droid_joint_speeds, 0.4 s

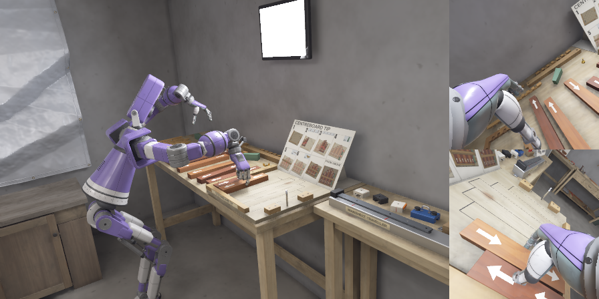R joints 131 83 -95 93 68 -98 96, 448 -535 53, -1 24 -97, 1 -97 -24, 36, tips 15 12 124, 15 83 126, 6 43 74, -10 40 66. L joints 148 23 -79 100 81 -98 75, 508 5 267, 0 0 -100, -100 0 0, 96, tips 15 12 123, 21 -106 124, 4 -106 125, -13 -107 122. Torso joints 353. Base. Camera -374 -1965 703, 44 85 -28, 87 -48 -10

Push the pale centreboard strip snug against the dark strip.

[0.03, 0.00, 0.03, 0.00, 0.00, -0.06, -0.02, 0.64, 0.000, 0.000, 0.000, 0.001, -0.001, 0.000, 0.000, 0.000, 0.000, 0.000, 0.000, 0.000, 0.00, 0.00, 0.00, 0.00, 0.00, 0.00, 0.00, 0.00, 0.000, 0.000, 0.000, 0.000, 0.000, 0.000, 0.000, 0.000, 0.000, 0.000, 0.000, 0.000, 0.000, 0.000, 0.000, 0.000]
